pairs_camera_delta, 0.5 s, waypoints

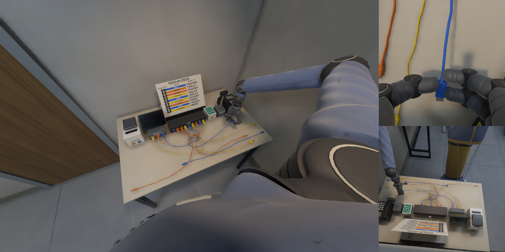R 373 -35 1113, 7 61 79, -64 -58 51, 6, tips 0 -16 158, 15 10 159, -15 15 159. Base. Camera 936, 0 -61 -79

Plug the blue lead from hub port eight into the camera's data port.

position x=-10 y=-29 z=-8 rotation rx=+0.1 ry=-12.8 rz=-15.1 grip=-6 thumb thumb_x=+0 thumb_y=+15 thumb_z=-10 index index_x=+0 index_y=-13 index_z=-7 middle middle_x=+0 middle_y=-13 middle_z=-7
